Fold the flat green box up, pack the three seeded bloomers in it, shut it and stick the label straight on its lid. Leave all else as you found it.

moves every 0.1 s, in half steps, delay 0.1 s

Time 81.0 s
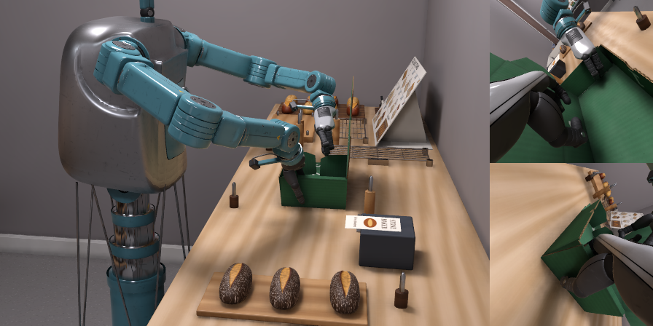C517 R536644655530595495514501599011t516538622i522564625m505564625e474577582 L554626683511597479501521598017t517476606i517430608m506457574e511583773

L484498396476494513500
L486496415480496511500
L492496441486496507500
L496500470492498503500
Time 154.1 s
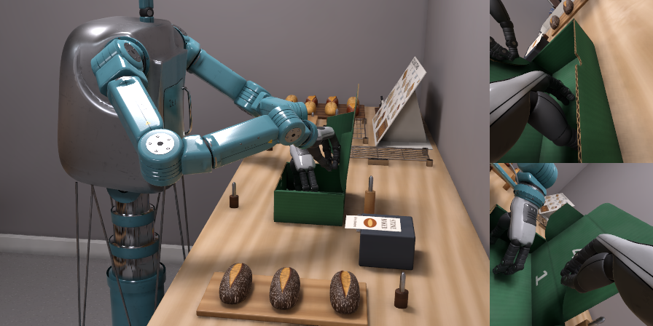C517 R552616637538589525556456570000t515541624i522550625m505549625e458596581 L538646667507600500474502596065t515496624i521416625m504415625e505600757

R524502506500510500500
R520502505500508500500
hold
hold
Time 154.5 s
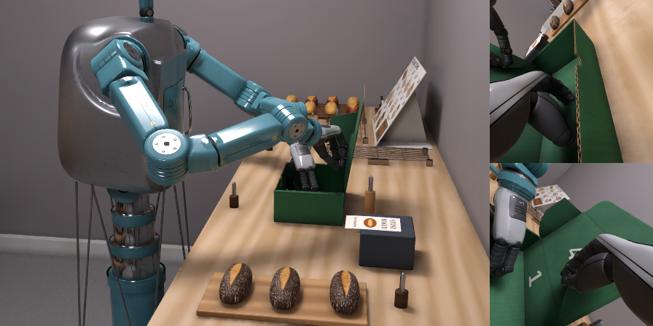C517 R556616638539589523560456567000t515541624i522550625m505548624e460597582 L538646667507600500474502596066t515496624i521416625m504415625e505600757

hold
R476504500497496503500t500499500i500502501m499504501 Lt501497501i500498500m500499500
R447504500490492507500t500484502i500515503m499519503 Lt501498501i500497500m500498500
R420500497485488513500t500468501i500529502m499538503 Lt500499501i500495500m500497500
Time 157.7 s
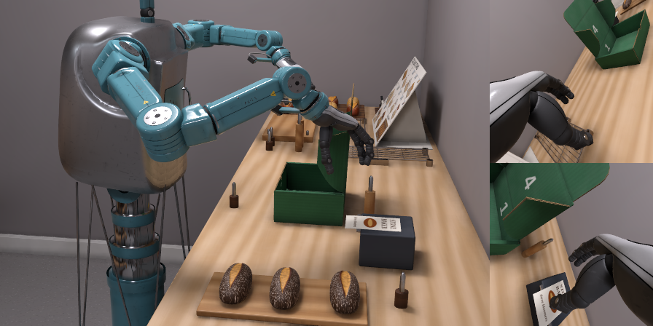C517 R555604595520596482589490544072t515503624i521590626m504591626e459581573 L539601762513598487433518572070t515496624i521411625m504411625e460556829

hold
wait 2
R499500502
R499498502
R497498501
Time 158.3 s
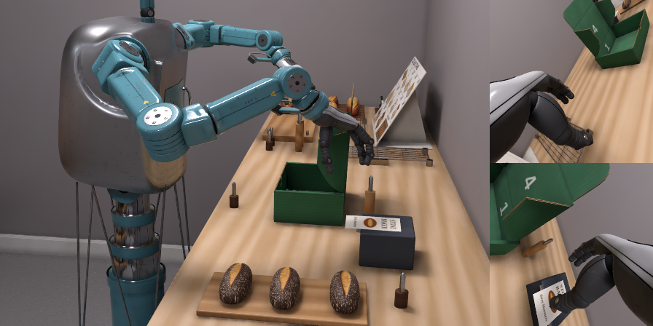C517 R555603596520596482589490544072t515503624i521590626m504591626e459581573 L539601762513598487433518572070t515496624i521411625m504411625e460556829

hold
hold
hold
B500498496
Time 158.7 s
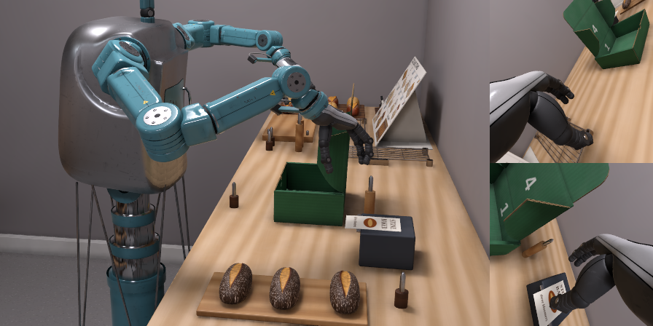C517 R554603596520596482589490544072t515503624i521590626m504591626e459581573 L539601762513598487433518572070t515496624i521411625m504411625e460556829

B501492483
B501483466
B501476451
B501473444
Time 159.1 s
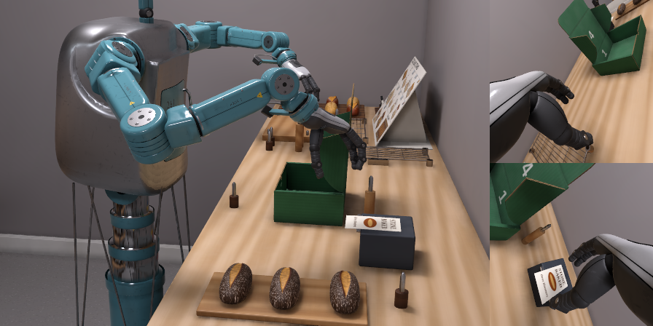C517 R543603577518596480593490535072t515503624i521590626m504591626e446581563 L544601743511598486440518578070t515496624i521411625m504411625e472556818

B501474446
B501479457
B501487473
hold
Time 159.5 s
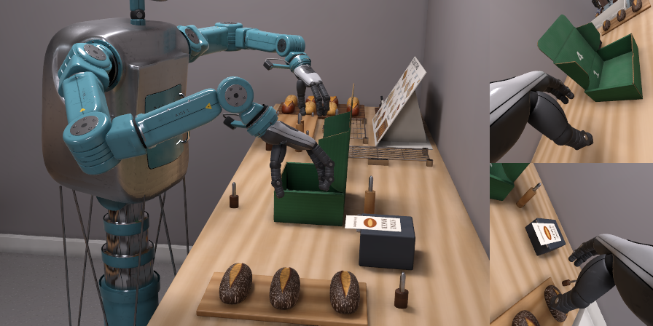C517 R524603551516596478597489523072t515503624i521590626m504591626e426581551 L547601716509598485451518585070t515496624i521411625m504411625e486556800

hold
R516498479498510499500 B500500500
R531500446499520497500
R544506419500530496500
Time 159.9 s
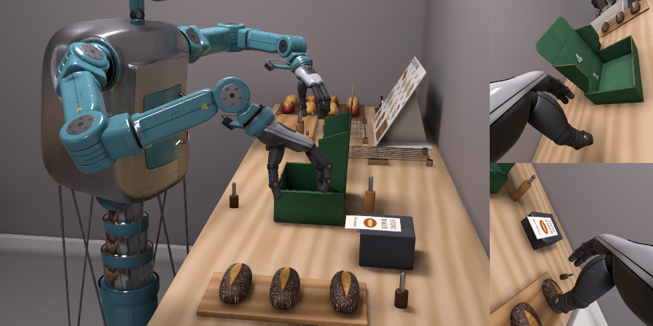C517 R527603546515596477598489516072t515503624i521590626m504591626e429581552 L547601716509598485451518585070t515496624i521411625m504411625e487556800

R554510410498536495500
R559520408495538496500
R557538409495538496500
R546570433495526496500
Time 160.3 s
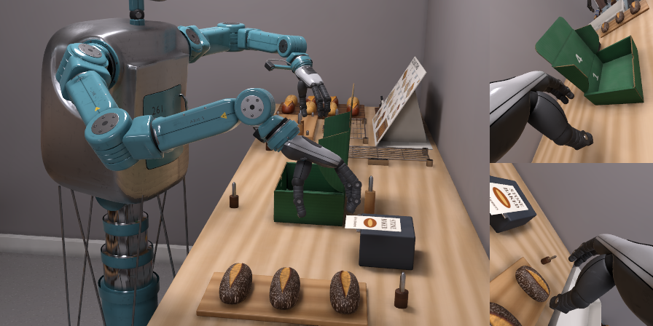C517 R539608526510596472598486489072t515503624i521590626m504591626e442580557 L547601716509598485451518585070t515496624i521411625m504411625e487556800

R533590460497512497500
R521586483
R514566493498502499500
R507538499
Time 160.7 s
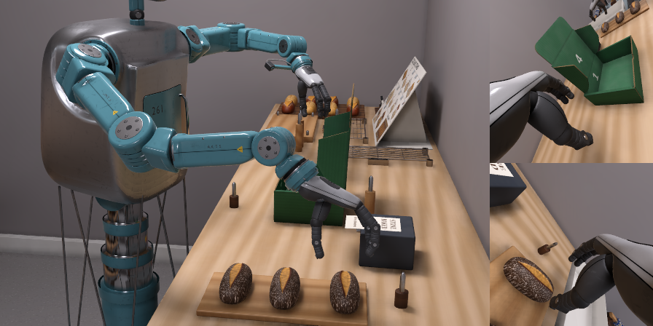C517 R544624521510595471597485484072t515503624i521590626m504591626e449584563 L547601716509598485451518585070t515496624i521411625m504411625e487556800

hold
hold
hold
R502508505500498500500
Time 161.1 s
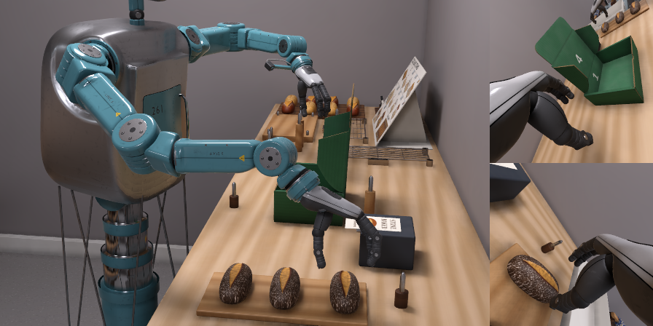C517 R545626521510595470597485484072t515503624i521590626m504591626e449584563 L547601716509598485451518585070t515496624i521411625m504411625e487556800

R503514512500494500500
R505522518500490500500
R505526518500490500500
R502532514
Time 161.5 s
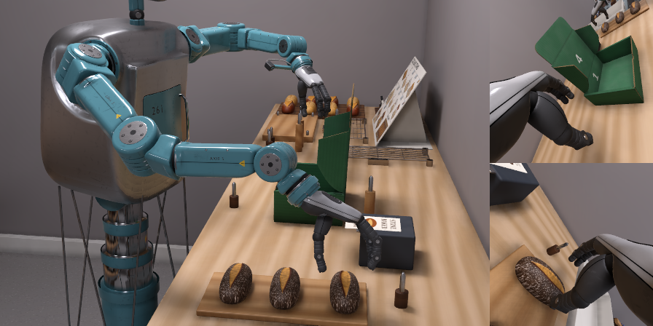C517 R546630524512595471598485489072t515503624i521590626m504591626e449586564 L547601716509598485451518585070t515496624i521411625m504411625e487556800

R501536507
R501538503
R501536503
R500530500
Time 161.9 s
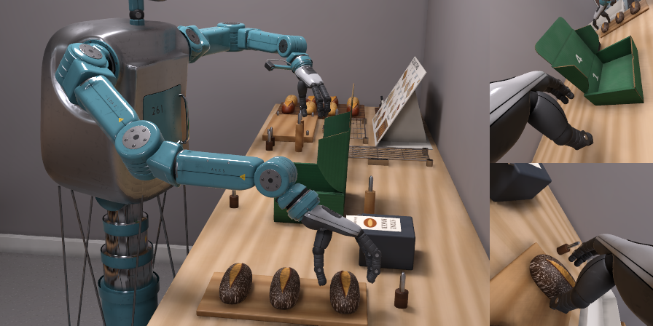C517 R546638525512595471598485490072t515503624i521590626m504591626e450589566 L547601716509598485451518585070t515496624i521411625m504411625e487556800

R498522499
R500510500
hold
hold
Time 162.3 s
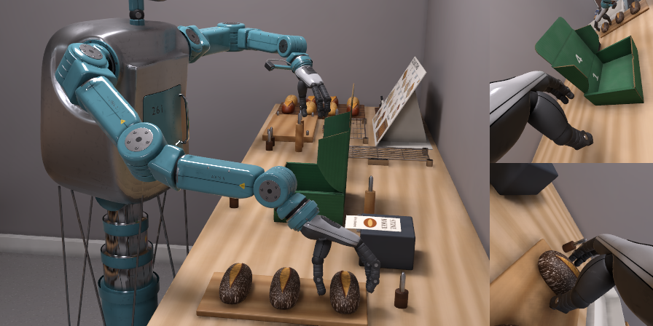C517 R546641525512595471598485490072t515503624i521590626m504591626e450590567 L547601716509598485451518585070t515496624i521411625m504411625e487556800

hold
Rt500504500i500499499m500498499
Rt500510500i500494499m500492499
Rt500513500i500489500m500488500
Rt500512500i500487500m500488500
Rt500511500i500488500m500488500
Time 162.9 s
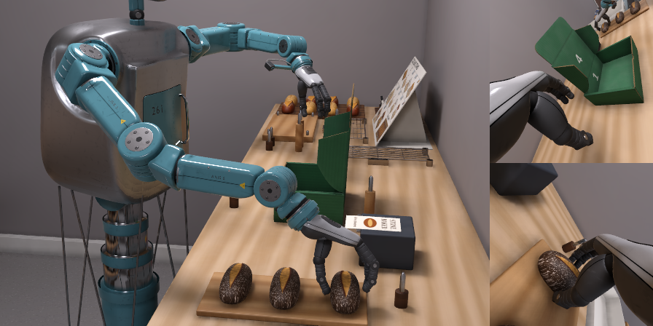C517 R546641525512595471598485490050t515515624i521580625m504579625e450590567 L547601716509598485451518585070t515496624i521411625m504411625e487556800

Rt500510500i500489500m500493500
Rt500501500i500499500m500499500
Rt500502500i500499500m500499500
Ri500498500m500498500
hold
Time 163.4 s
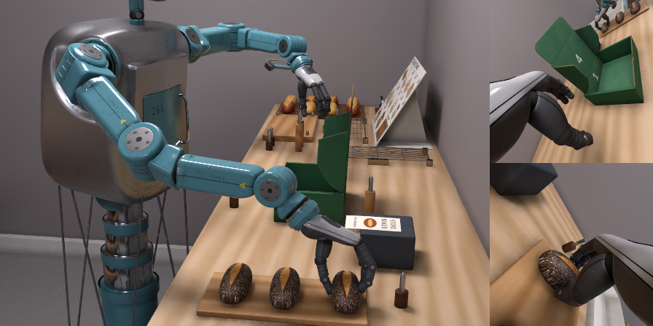C517 R546641525512595471598484490041t515518625i521574626m504574626e450590567 L547601716509598485451518585070t515496624i521411625m504411625e487556800

Rt500504499
Rm500497499
Ri500497499
Rt500503500
hold
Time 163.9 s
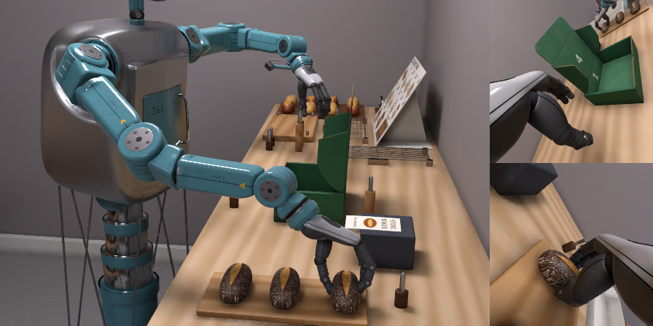C517 R546641525512595471598485490038t515519624i521572625m504572625e450590567 L547601716509598485451518585070t515496624i521411625m504411625e487556800

hold
Ri500499500
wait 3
R500496500
R500470500
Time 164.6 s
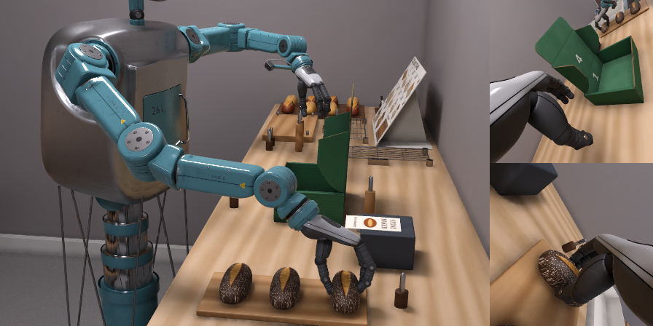C517 R546641525512595471598485490038t515520625i521572625m504572625e450590567 L547601716509598485451518585070t515496624i521411625m504411625e487556800

R500438500
R500408500
R499390502e488460473
R500380509
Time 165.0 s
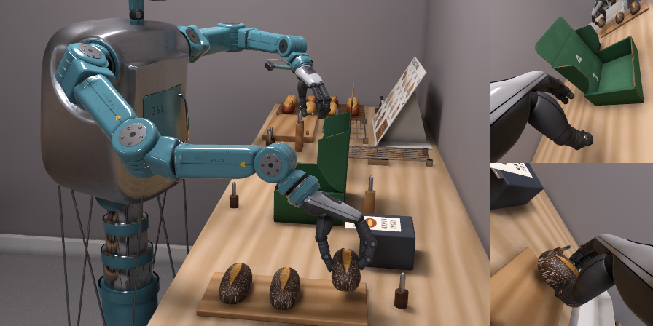C517 R546623525512595471598484490038t515520625i521572625m504572625e448584562 L547601716509598485451518585070t515496624i521411625m504411625e487556800

R498388523500496500500
R492414556500486500500
R487444586500474500500
R484474607501468498500t500503499i500498500
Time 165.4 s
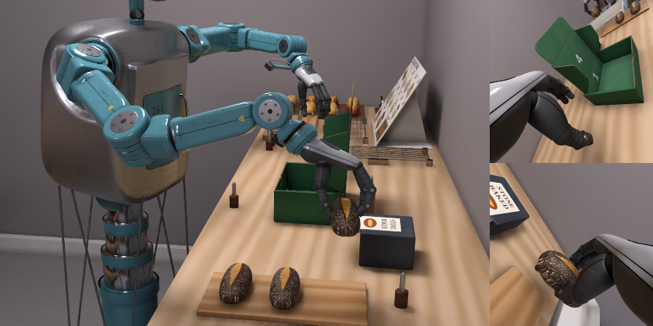C517 R544604536515595472599484500037t515520625i521572625m504572625e445580558 L547601716509598485451518585070t515496624i521411625m504411625e487556800

R483490615503468499500
R484500618502468501500
R484502618503466499500
R477504619503468499500
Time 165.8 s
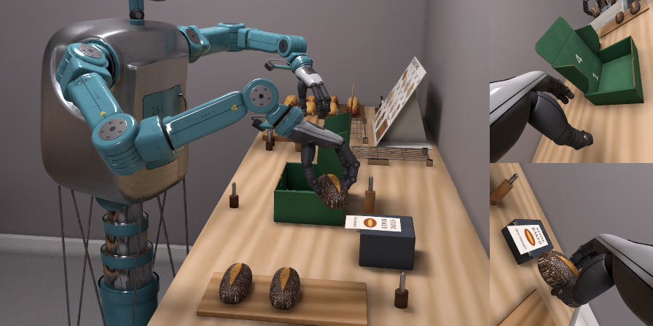C517 R541603561522595477596483523037t515520624i521572625m504572625e440584558 L547601716509598485451518585070t515496624i521411625m504411625e487556800

R469502616503470499500e486512498
R460502612502470501500
R455500609502470501500
R452502610503472499500
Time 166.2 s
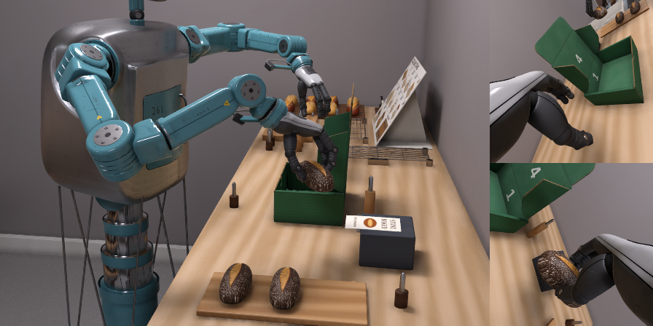C517 R533603585527595483589483543037t515520624i521572625m504572625e437587557 L547601716509598485451518585070t515496624i521411625m504411625e487556800

R453500608503472499500
R457500610502470501500
R462500612500470500500
R472500615501470498500
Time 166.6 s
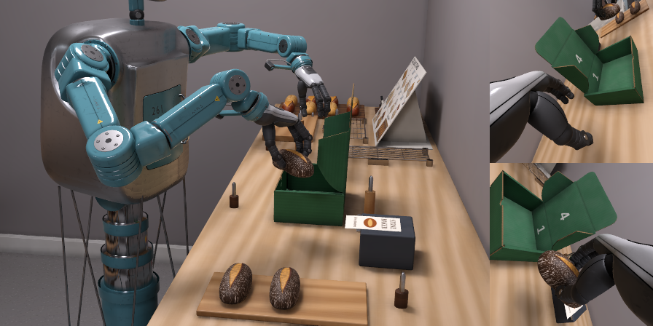C517 R523603609531595489577482561037t515520624i521572625m504572625e438590559 L547601716509598485451518585070t515496624i521411625m504411625e487556800

R481500614503468499500
R494500616503468499500
R507502615503468499500
R516508615500466500500
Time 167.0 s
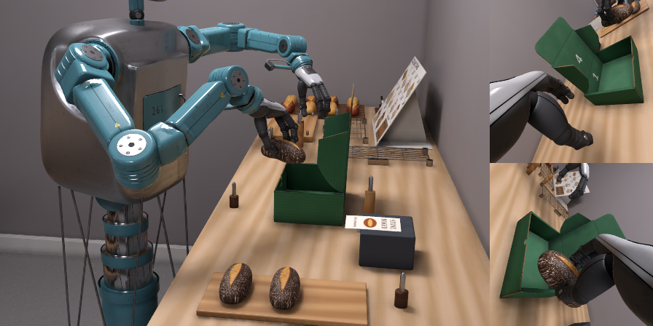C517 R521603635533594498561480577036t515520624i521572625m504572625e449593568 L547601716509598485451518585070t515496624i521411625m504411625e487556800

R519514614500466500500
R519524612503468499500
R517532607503470499500
R513530587501476498500
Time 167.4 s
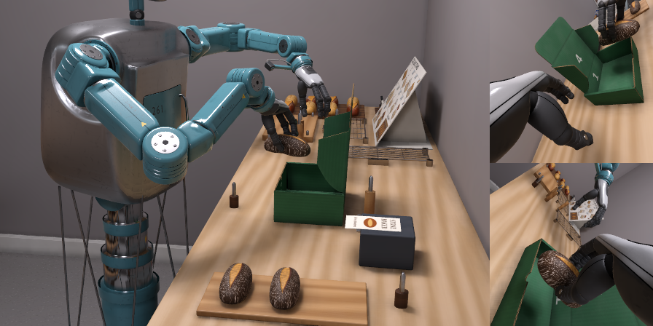C517 R525608659533594506541480589036t515520624i521572625m504572625e461595582 L547601716509598485451518585070t515496624i521411625m504411625e487556800

R511520562501482498500
R506510531501490498500
hold
R500502500
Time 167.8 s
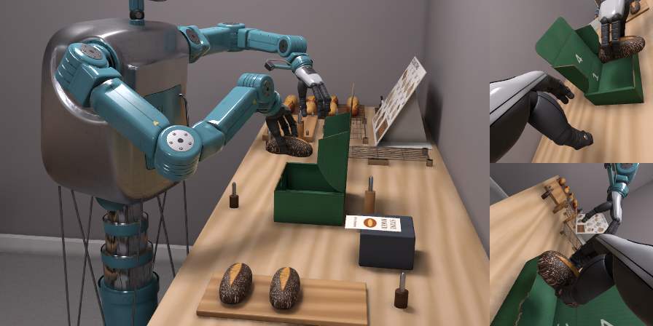C517 R526611668533594509533480592036t515520624i521572625m504572625e464596588 L547601716509598485451518585070t515496624i521411625m504411625e487556800

hold
R502502501
R513506506500494500500
R526516510500486500500
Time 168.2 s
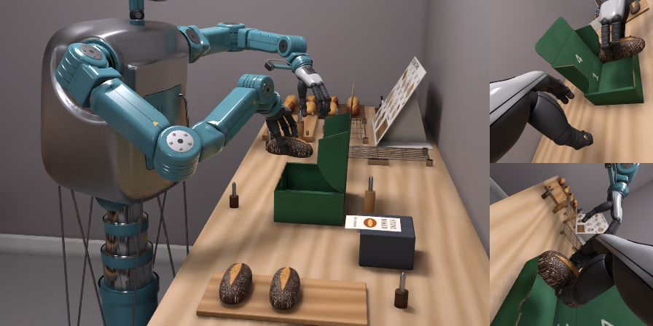C517 R528612668533594510531480593036t515520624i521571625m504572625e464596588 L547601716509598485451518585070t515496624i521411625m504411625e487556800

R540524514500480500500
R550530516500476500500
R555532510500482500500
R554534502
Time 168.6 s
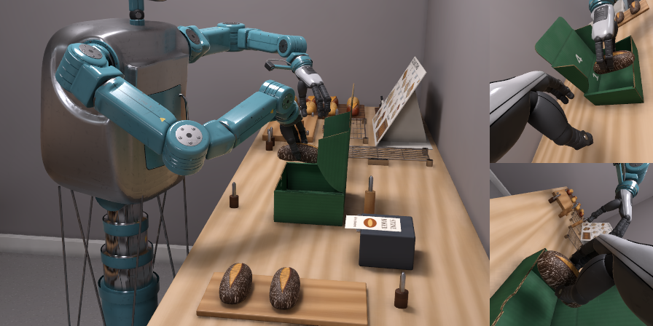C517 R537618671530594514517480596036t515520624i521571625m504572625e469594595 L547601716509598485451518585070t515496624i521411625m504411625e487556800

R548540496501498498500
R540548494
R527556495
R514562498
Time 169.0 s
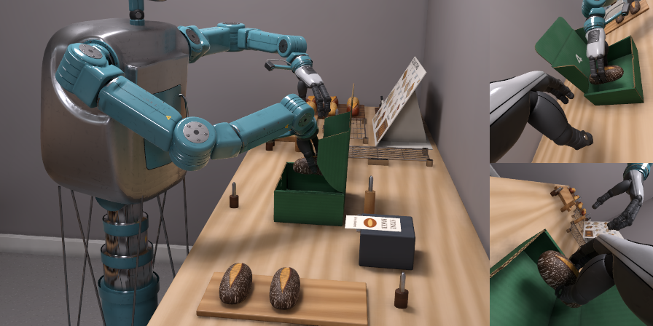C517 R546628670531594515516479596036t515520624i521571625m504572625e471595601 L547601716509598485451518585070t515496624i521411625m504411625e487556800

R507564499
R503562499
R501546498
R500528500
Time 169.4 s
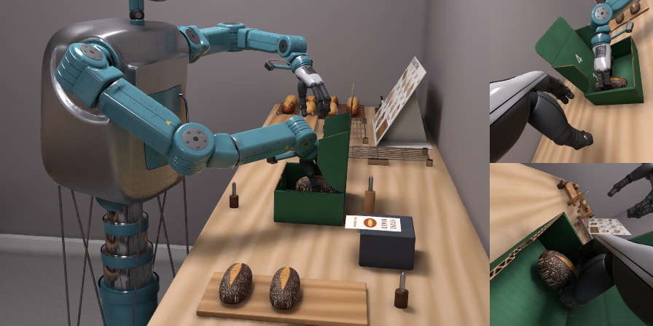C517 R547641670531594515516479596036t515520624i521571625m504572625e469599605 L547601716509598485451518585070t515496624i521411625m504411625e487556800

R499518502e501500503
R499516502e503496499
R501510498
hold
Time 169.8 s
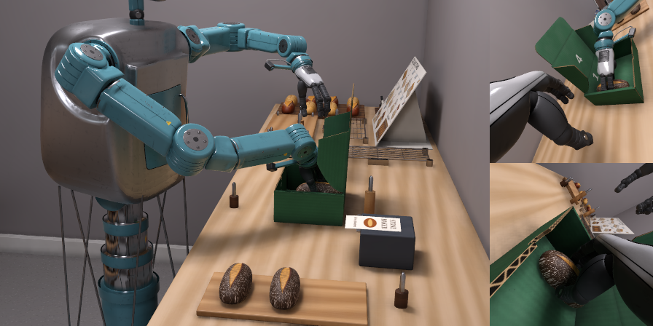C517 R547644670531594515516479596036t515521624i521571625m504572625e469599605 L547601716509598485451518585070t515496624i521411625m504411625e487556800

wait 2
Rt500501500i501500500m499500500
Rt500496500i500505500m500505500
Rt500491501i500510500m500510501
Rt500490501i500510500m500510501
Rt500492500i500507500m500507500
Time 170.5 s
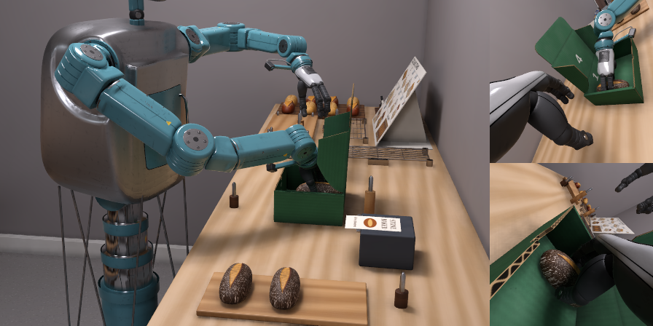C517 R547644670531594515516479596048t515516624i521579625m504579626e469599605 L547601716509598485451518585070t515496624i521411625m504411625e487556800

Rt501493500
Rt501493500i500501500
hold
Rt501494500
Rt502494500m500502500
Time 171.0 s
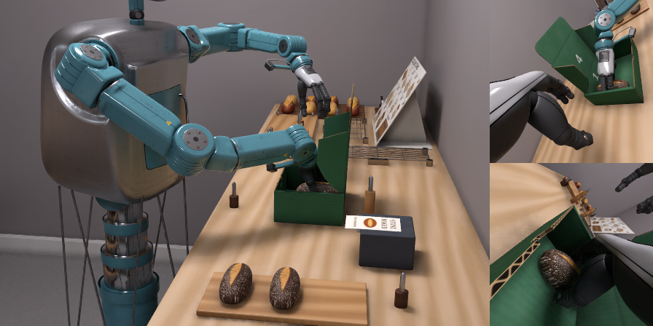C517 R547644670531594515516479597057t515510624i521583625m504583625e469599605 L547601716509598485451518585070t515496624i521411625m504411625e487556800

hold
Rt502494500
Rm500503500
hold
R497488501t502495500
R495458502
R486424502t500501500
R474400504t499503500m500499500
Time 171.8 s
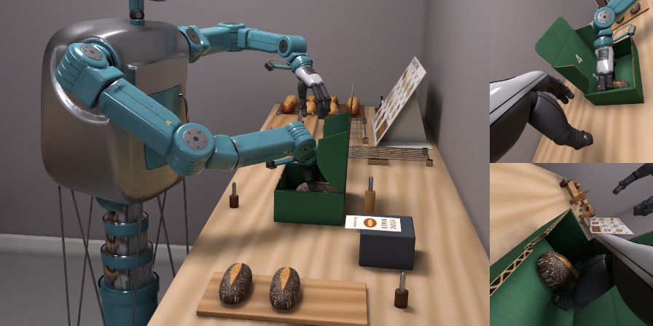C517 R546638670531594515516479596063t516506624i521583625m504585625e469597602 L548601716509598485451518585070t515496624i521411625m504411625e487556800

R452398504500502500500t499504500
R427408502500508500500m500498500
R420424479501518503500
R430436446501532503500
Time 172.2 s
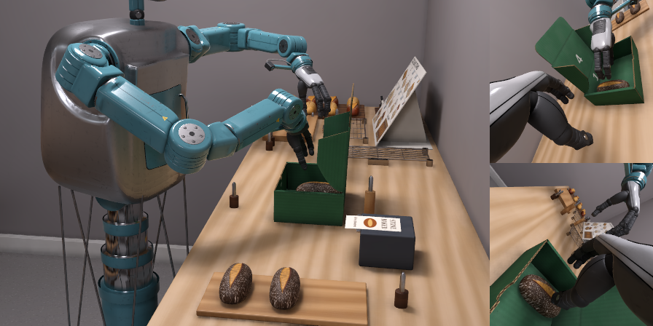C517 R534618670532594513520480596059t515510624i521583625m504584625e466594590 L548601716509598484451518585070t515496624i521411625m504411625e487556800

R447446419498540504500
R464454400498540505500
R477462391497536507500
R482472384497534507500
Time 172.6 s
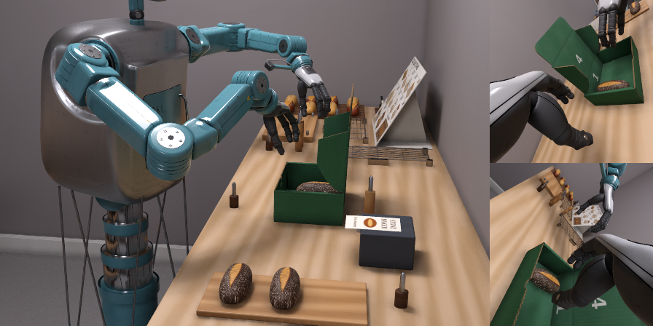C517 R524606652532595503546481587058t515510624i521583625m504583625e457591574 L547601716509598484451518585070t515496624i521411625m504411625e487556800

R483484382497534507500
R481492382497536507500e441478440
R486498381497536507500
R493500380495536506500
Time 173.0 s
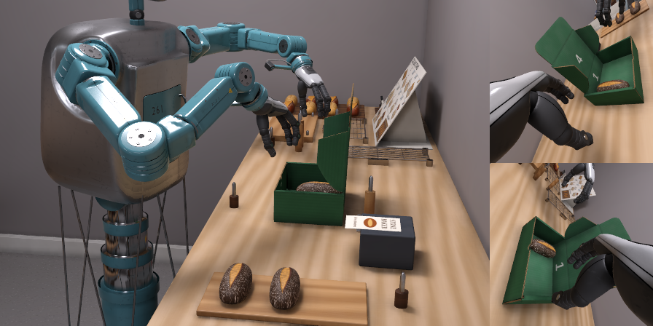C517 R520603626527596493568486572058t515510624i521583625m504583625e445587562 L547601716509598484451518585070t515496624i521411625m504411625e487556800

R499500381495534506500
R501500382497534507500
R499500381497534507500
R497500380495536506500
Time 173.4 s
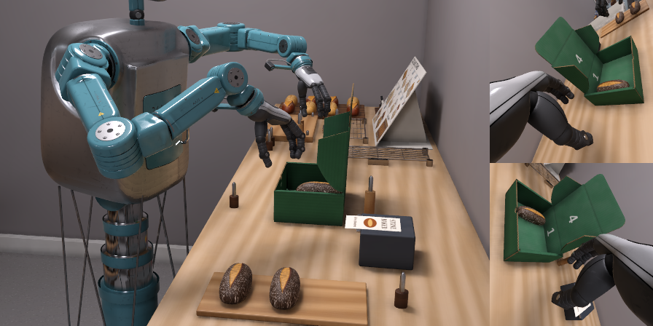C517 R520603600519597485585491552058t515510624i521583625m504583625e434583555 L547601716509598485451518585070t515496624i521411625m504411625e487556800

R495500381495536506500
R491500380495536506500
R490502381495534506500
R490502381497534507500
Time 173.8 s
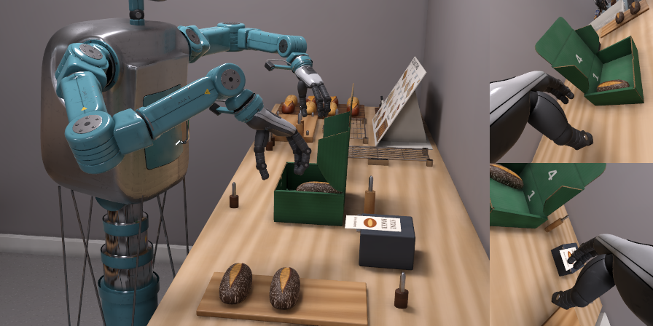C517 R518603574510597478596497528058t515510624i521583625m504583625e427579551 L547601716509598485451518585070t515496624i521411625m504411625e487556800

R491504380497536507500
R491506380495536506500
R490514381495536506500
R491526384495536506500
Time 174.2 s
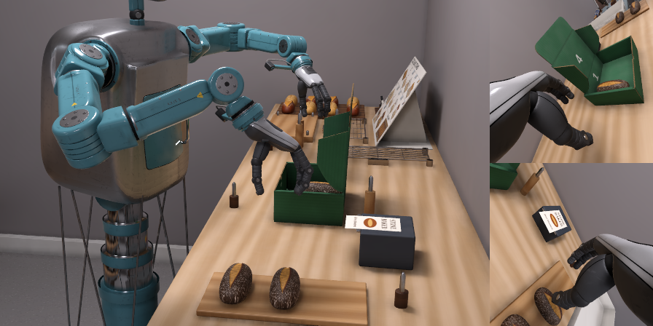C517 R516604548498597475600502503058t515510624i521583625m504583625e424577549 L547601716509598485451518585070t515496624i521411625m504411625e487556800

R498548403496530505500e504502502
R506580433497518503500
R511590461497508501500
R511580485
